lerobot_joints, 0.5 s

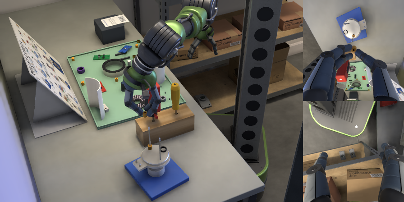R joints 20 -11 38 -22 -58 -30, 115 -245 656, 6 15 -99, 91 40 12, 126, tips 0 -75 146, 12 74 147, -12 74 147. L joints 75 25 85 32 -90 125, 271 743 1104, -5 -3 -100, 97 25 -6, 4, tips 0 12 146, 12 -11 148, -12 -7 146. Torso joints 839. Base. Camera 106 1667 1902, 12 -77 -63, -99 -12 -4
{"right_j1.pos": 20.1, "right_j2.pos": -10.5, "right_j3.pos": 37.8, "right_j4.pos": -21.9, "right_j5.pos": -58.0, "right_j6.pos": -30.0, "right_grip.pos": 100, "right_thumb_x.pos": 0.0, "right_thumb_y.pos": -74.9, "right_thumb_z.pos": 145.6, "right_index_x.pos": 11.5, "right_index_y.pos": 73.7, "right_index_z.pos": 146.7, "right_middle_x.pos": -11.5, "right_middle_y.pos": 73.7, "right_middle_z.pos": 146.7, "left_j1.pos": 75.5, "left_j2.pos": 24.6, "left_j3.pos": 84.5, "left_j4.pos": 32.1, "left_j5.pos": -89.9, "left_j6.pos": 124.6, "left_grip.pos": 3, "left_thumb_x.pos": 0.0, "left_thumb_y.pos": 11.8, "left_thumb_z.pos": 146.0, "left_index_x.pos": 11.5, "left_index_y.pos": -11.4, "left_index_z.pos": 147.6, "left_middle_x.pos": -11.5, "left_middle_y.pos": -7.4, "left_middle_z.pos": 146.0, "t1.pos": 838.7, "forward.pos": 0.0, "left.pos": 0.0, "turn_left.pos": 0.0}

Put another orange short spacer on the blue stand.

{"right_j1.pos": 20.2, "right_j2.pos": -10.4, "right_j3.pos": 37.6, "right_j4.pos": -22.0, "right_j5.pos": -58.0, "right_j6.pos": -30.0, "right_grip.pos": 100, "right_thumb_x.pos": 0.0, "right_thumb_y.pos": -74.8, "right_thumb_z.pos": 145.6, "right_index_x.pos": 11.5, "right_index_y.pos": 73.6, "right_index_z.pos": 146.8, "right_middle_x.pos": -11.5, "right_middle_y.pos": 73.6, "right_middle_z.pos": 146.8, "left_j1.pos": 79.7, "left_j2.pos": 26.2, "left_j3.pos": 76.1, "left_j4.pos": 30.4, "left_j5.pos": -81.3, "left_j6.pos": 125.1, "left_grip.pos": 0, "left_thumb_x.pos": 0.0, "left_thumb_y.pos": 8.8, "left_thumb_z.pos": 144.9, "left_index_x.pos": 11.5, "left_index_y.pos": -7.9, "left_index_z.pos": 146.4, "left_middle_x.pos": -11.5, "left_middle_y.pos": -7.5, "left_middle_z.pos": 146.0, "t1.pos": 838.7, "forward.pos": 0.1, "left.pos": -0.1, "turn_left.pos": 0.0}
